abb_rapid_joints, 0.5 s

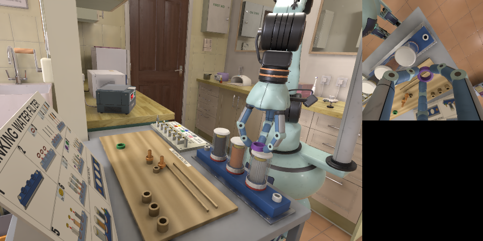R joints -31 -4 114 -6 61 13, 313 178 186, 1 -1 -100, 94 35 0, 27, tips 0 -16 146, 22 12 146, -20 12 146. Torso joints 221. Base. Camera 719 475 382, -49 -82 -31, -87 50 6
MoveAbsJ [-30.8,-3.6,114.3,-6.4,60.8,12.8], vmax, fine, tool0;
g_MoveTo 27.2;
Set_thumb [0.0,-16.1,146.3];
Set_index [22.1,12.3,146.3];
Set_middle [-20.2,11.9,146.1];
Set_torso [220.9];
Set_base [0.0,0.0,0.0];

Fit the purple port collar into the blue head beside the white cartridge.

MoveAbsJ [-38.9,0.5,122.3,-8.1,49.8,12.0], vmax, fine, tool0;
g_MoveTo 12.3;
Set_thumb [0.0,-9.1,143.3];
Set_index [11.1,5.3,142.3];
Set_middle [-9.4,7.6,142.1];
Set_base [0.1,0.0,0.0];
